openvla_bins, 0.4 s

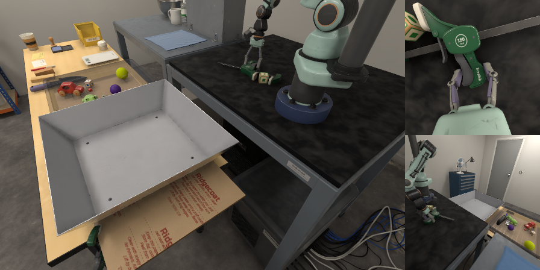R 225 -324 953, -12 86 49, -86 -34 39, 47. Camera 581, -1 -75 -67

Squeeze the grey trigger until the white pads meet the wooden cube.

129 129 128 128 128 128 174
